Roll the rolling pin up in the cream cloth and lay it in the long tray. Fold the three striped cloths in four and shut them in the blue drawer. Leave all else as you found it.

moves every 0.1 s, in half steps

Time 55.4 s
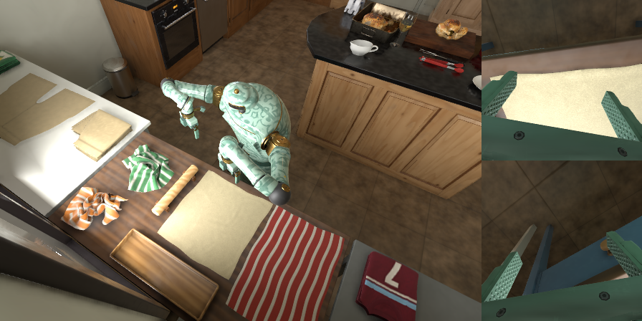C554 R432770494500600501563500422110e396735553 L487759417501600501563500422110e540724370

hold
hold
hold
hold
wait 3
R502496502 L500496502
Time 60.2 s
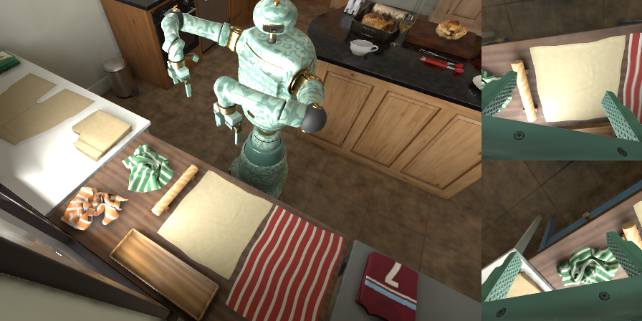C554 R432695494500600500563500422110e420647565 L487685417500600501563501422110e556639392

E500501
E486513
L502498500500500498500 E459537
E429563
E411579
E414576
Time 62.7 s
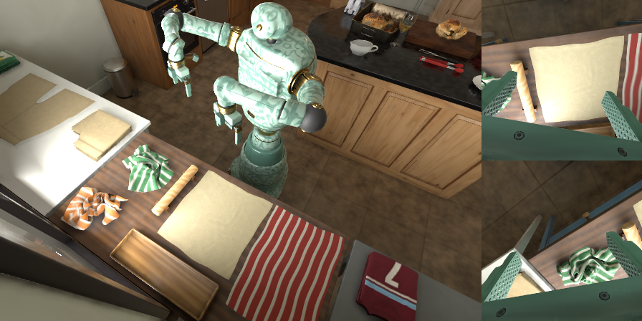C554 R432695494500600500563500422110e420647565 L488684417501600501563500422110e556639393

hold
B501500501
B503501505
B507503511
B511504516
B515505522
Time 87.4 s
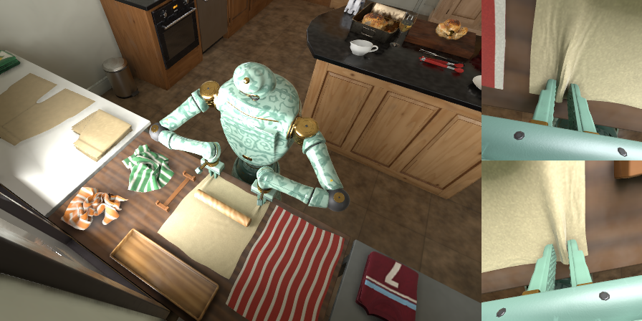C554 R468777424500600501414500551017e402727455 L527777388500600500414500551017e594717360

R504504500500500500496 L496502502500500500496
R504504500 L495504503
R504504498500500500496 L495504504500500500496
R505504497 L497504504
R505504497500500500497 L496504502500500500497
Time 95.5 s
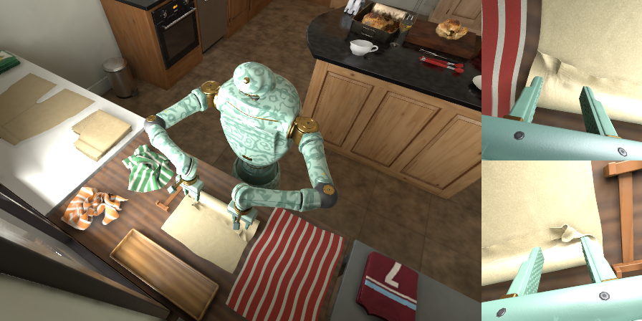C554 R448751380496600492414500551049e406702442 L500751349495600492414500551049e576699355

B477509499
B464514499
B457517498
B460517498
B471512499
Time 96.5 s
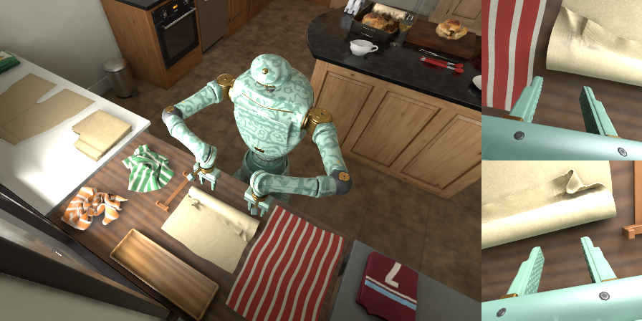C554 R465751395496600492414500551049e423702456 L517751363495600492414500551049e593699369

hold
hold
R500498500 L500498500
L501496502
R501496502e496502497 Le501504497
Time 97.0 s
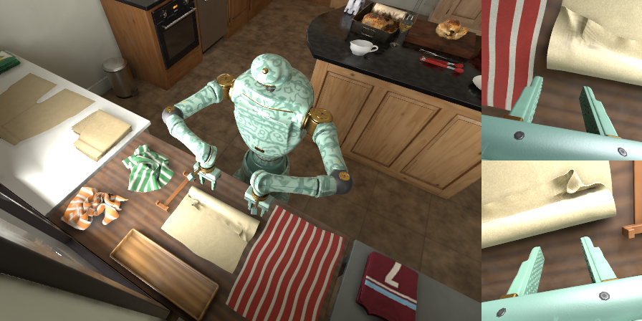C554 R465751395496600492414500551049e423702456 L517751363495600492414500551049e593699369

Re494508496 Le499508494
Re493512495 L500498500e501512493
R500496500e492512493 Le500512491
Re491512491 Le499514489
Re490516489 Le498518487
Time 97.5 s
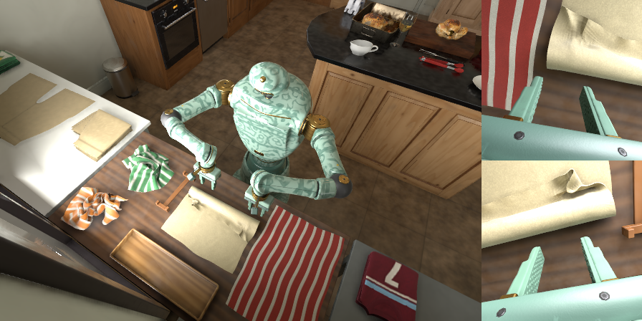C554 R464751395496600492414500551049e421705455 L517751363495600492414500551049e593702367

R501496502e490516489 Le498520487
Re490518489 Le497520488
Re492516488 Le497520488
Re492516488 Le497520488
R502500499e492516488 Le497518488
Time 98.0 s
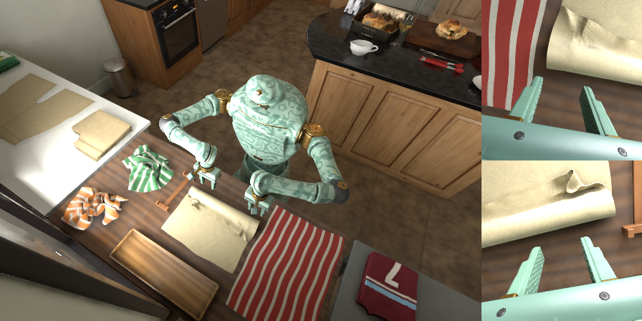C554 R464751395496600492414500551049e419710452 L517751363495600492414500551049e592707363

R503500501e492516488 Le497518488
Re492518488 L500500500e495520489
R501500502e492516488 Le495518489
Re493512490 Le496514491
L501500502
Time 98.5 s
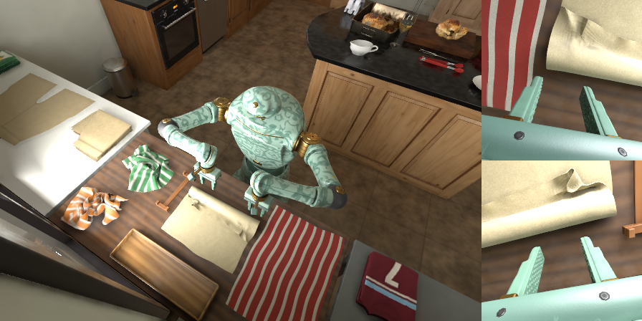C554 R464751395496600492414500552049e417714448 L517751363495600492414500551049e591712360

Re498506496 Le498508496
R501500502
hold
hold
hold
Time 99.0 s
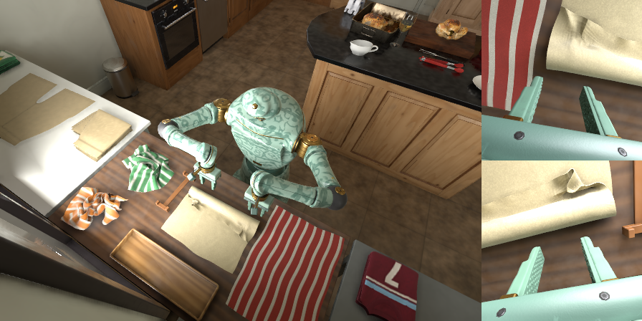C554 R464751395496600492414500551049e417715448 L517751363495600492414500551049e591713360

R500504500493500503503 L495504503494500505503
R496510497485500510500 L486510502485498510504
R494512496476500514500 L480512505476498514500
R493514495472500516500 L477514507472500516500
R494516492471498518500 L475514508470500516500
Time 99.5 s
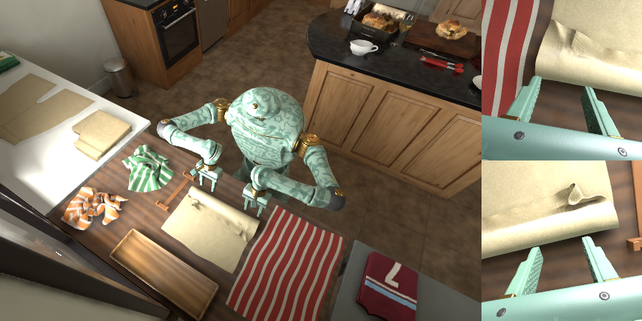C554 R463754393485596474414501551052e415716450 L513754364485595474414500551053e590715360

R494514492469498519504 L474514506469500519503
R493514495469500519500 L472514507469500519500
R493512495468500517500 L475512508471498518500
R492512493468500517500e497490508 L475512508471498518500
R495512494471498518503e499474507 L474512510468500517503e475490499
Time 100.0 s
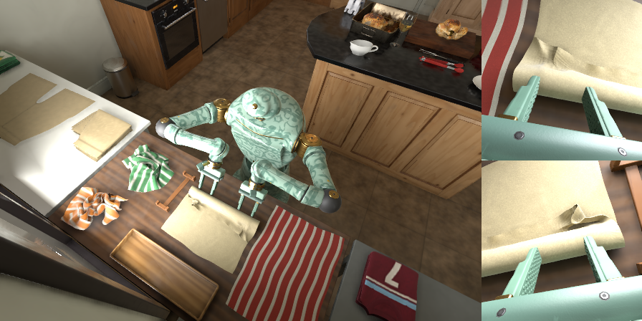C554 R461758391471581449414501550059e413717452 L506758365471581449413500549059e586717359

R496510495471498518500e504470505 L474510510468500517500e468476502
R496508495470498516500e509470500 L476508509471500518500e466466507
R498506496476500514500e514460498 L480506510478500515500e468456511
R499504498485500510500e517452498 L487506506486500509500e473448513
R498502501494500505500 L495502504493500503500e485464511
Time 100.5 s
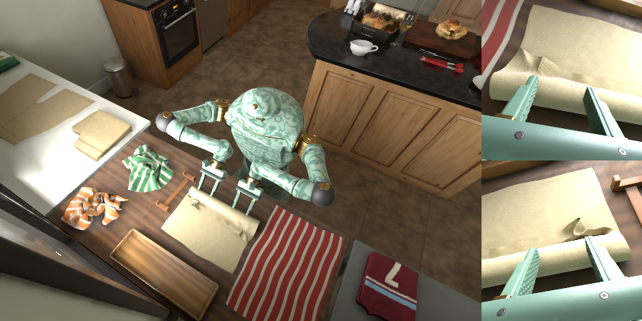C554 R460760390462564434413500550059e416707452 L500760367462564433413500549059e578707361

Re504488500 L501500502e495486504
R500500500
hold
hold
L501502502
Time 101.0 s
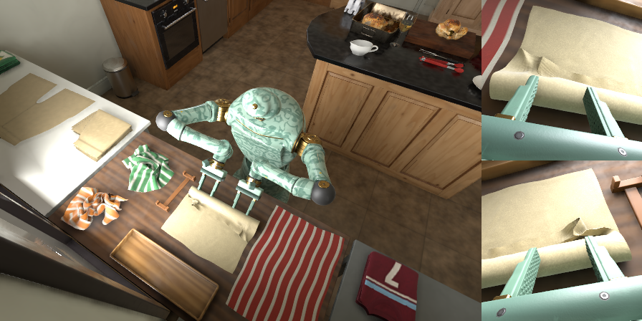C554 R460760390462564434413500550059e416705452 L501760367462564433413500549059e577706362

R500502500
R500504500 L500504500
R501506502e504494498 L500506500
R501506502e505494497 L500506500
R500504500e500498500 L501504502
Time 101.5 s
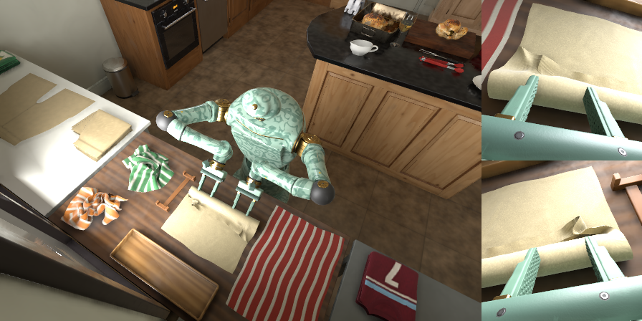C554 R460762390462564434413500550059e417705452 L501762367462564433413500549059e577705362

R500506500e502496499 L501504502
R500506500e502494499 L501506502
R502504499e500494500 L500506500
R500506500e500496500 L500506500502502499500
R501506502e501500497 L501506502
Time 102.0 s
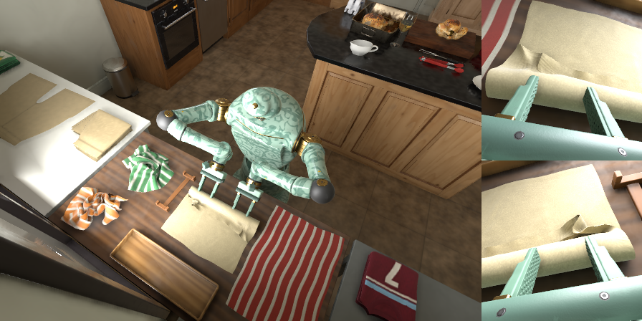C554 R460764390462564434413500550059e417704452 L501764367462565434413500550059e576704362

R503506501e503496496 L501506502
R500506500e502494499 L500504500
R500504500e502496499 L499504503
Re501502497
R500502500 L500504500e496496502
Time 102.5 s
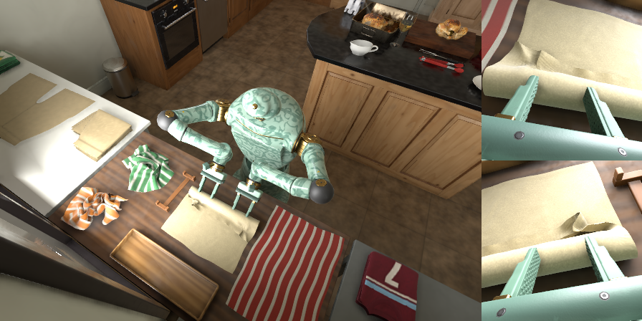C554 R460765390462565434413500550059e418703451 L500765367462565434413500550059e576704362

Le497492504
L500498500e502502499
hold
hold
hold
R501500502
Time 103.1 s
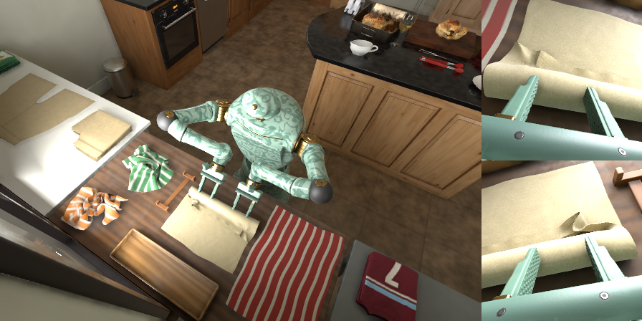C554 R460765390462565434413500550059e418703451 L500765367462565434413500550059e576704362

hold
hold
R501500502497500499500
L502500499498500501500
R500502500500498500500
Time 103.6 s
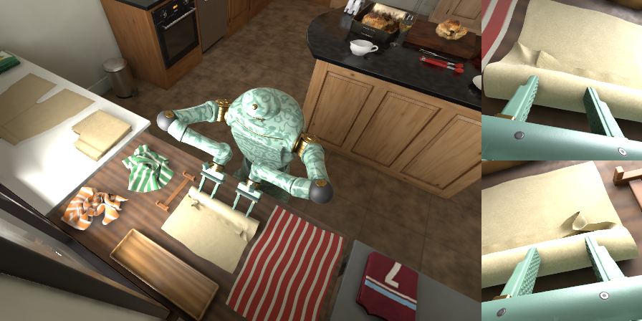C554 R460765390462564433413501550059e418704451 L500765367462564434413500550059e576704362

R498502496 L499500498
R495500489498500501500 L494498492498500501500
R491500482496500502500 L490498485496500502500
R489500481495500503500 L488500479496500502500
R488500479 L488500479497500504500
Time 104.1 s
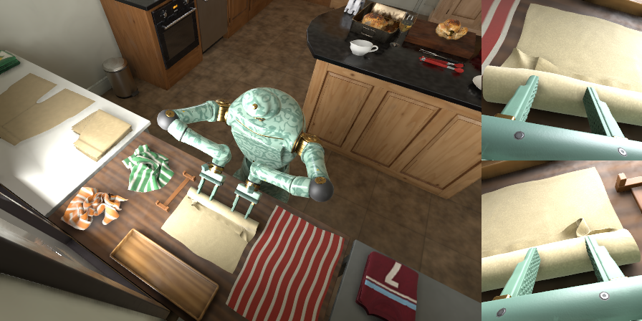C554 R458765387461562431413500549059e419702451 L499765364461562432413500550059e575702363

R489502477496500502500 L490502478497500504500
R488502479496500502500 L487504477496500502500
R488504479496500502500 L490506478496500502500
R488504479496500502500 L488506479
R489502481496500502500 L489506481498500501500
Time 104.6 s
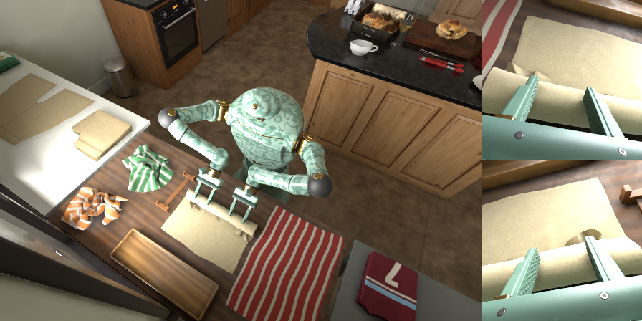C554 R455765381460559429413500549059e421699450 L496764358460558429413500550059e573698365

R490504480496500502500 L490506480498500501500
R491502482 L491504482
R490502483 L491504482
R490502483 L490504483
R490502483 L490500485
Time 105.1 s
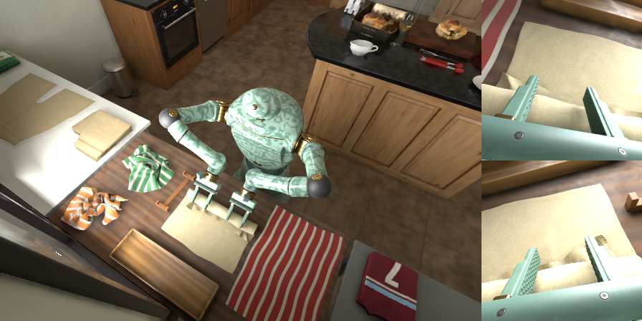C554 R452767376460557429413500549059e422699449 L493765353459557429413500550059e573698365

R490506483 L492500484
R490508483 L491502482
R490508483 L490504483
R491508482 L490502485
R491510482 L490502485
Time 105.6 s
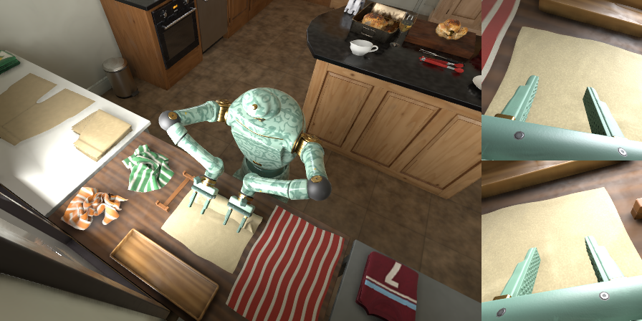C554 R450768372460557429413500549059e421701448 L490765349459558429413500550059e573701364

R490510483 L491502482
R490510483 L491502482
R490510485 L490502485
R490508485 L490502485
R491508482 L490502483
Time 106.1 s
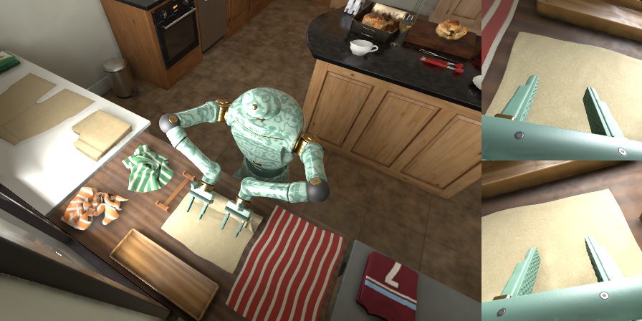C554 R447772366460557429413500549059e421704447 L487766344459558429413500550059e572703363

R491508482 L490502485
R493508486 L493502486
hold
R499500498 L499500498
hold
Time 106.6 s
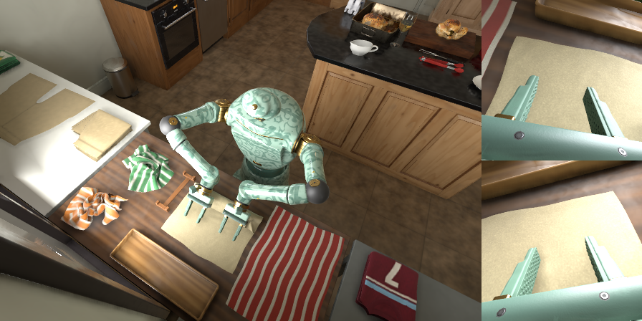C554 R445773363460557428413500549059e421706446 L486767341459558429413500550059e572704362

hold
R502480504504500498500e505474506 L502486504502500499500
R502460508507500497500e503460516 L503474505505500496500
R508442516511500495500e499456525 L508464512510500493500
R512436525514500491500 L512462521515500490500
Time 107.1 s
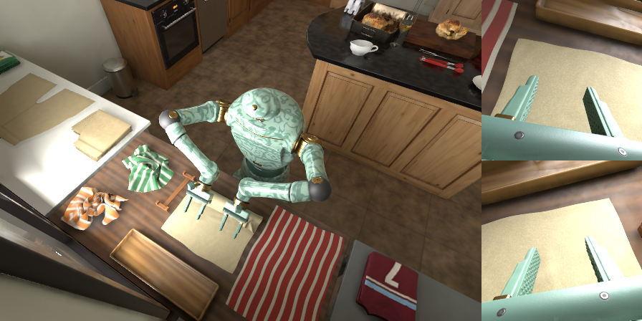C554 R446765365462563432413500549059e422700449 L486762342461563432413500550059e573702363

R522446541521500488500 L522466536521500488500
R530468554528500484500 L529480551526500485500
R537482562528500484500 L536490561526500485500
R540492570524500486500e503474521 L539494568524498486500
R542496573523500487500 L542498573522498485500
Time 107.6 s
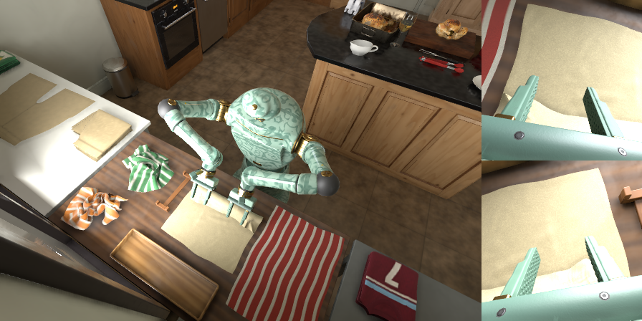C554 R454758379470579446413500549059e421691456 L494758355469579447413500549059e579695366

R538498570522502490500 L540498570519500489500
R530500554516502492500 L530502554515500490500
R522502536511500495500 L522502536511500495500
R509502518 L511500519
hold
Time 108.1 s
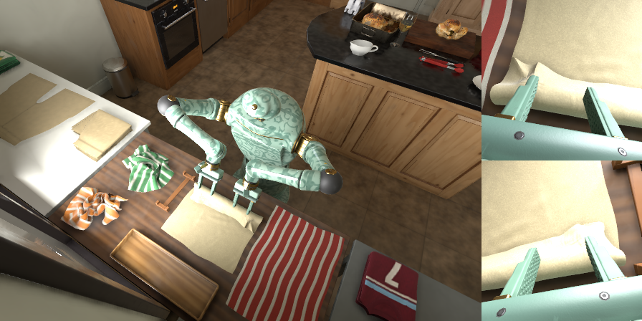C554 R460758391475586456413500549059e421689459 L501758368475586456413500550059e581693366

R501500502
hold
L500500500499502498500
R501500502502492504500 L501500502498508496500e498492505
R500500504505484506503 L504500503497516493503
R499500507508476507500 L506502504497522488500
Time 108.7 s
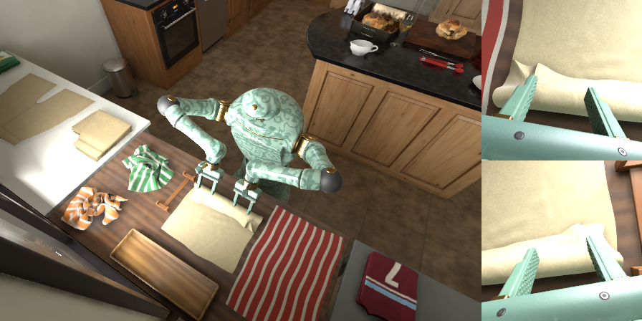C554 R460758391476587457410497544062e421689459 L501758368475587457416503555062e581692367

R501502506509470509500 L506502504496528487500
R501504506510468511500 L506502504496532487500
R502502508511468513500 L507504505495532485500
R502502508511468513500 L507504505495532485500
R500502509510468511500 L506502504495532485503
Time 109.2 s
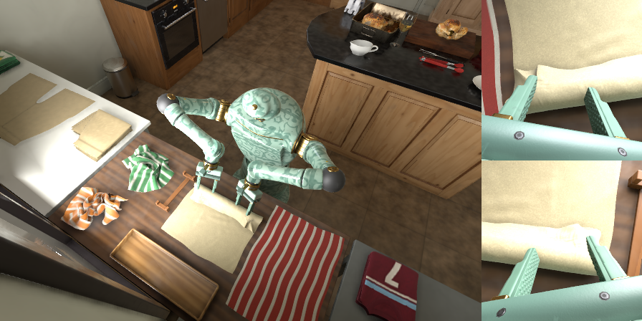C554 R461759393479588458402485516062e420688461 L503759369475588460436516575062e583691368

R500504509510470511500 L508502503498532486500
R500502509510470511503 L506502504496530487500
R502502508511468513500e504490505 L507502505495530485500
R500502509511468513500e504490505 L507502505495532485500
R499502507510468511500e503490507 L509502505496532487500
